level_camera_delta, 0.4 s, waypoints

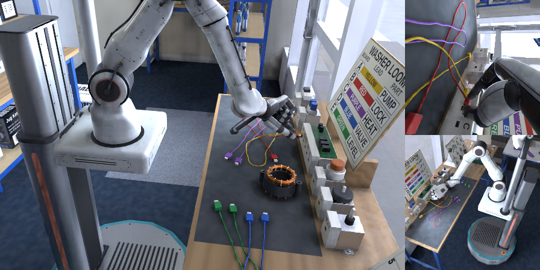R 353 633 1070, 77 64 -7, 14 -5 99, 6, tips 22 46 176, 23 82 178, 10 64 88, -14 61 79, -31 60 72. Base. Camera 1555, 1 52 85, 100 -3 0

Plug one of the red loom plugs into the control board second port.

R505520501499501499494t502511497i502489496m500500500r500500500l501499500 B500500500
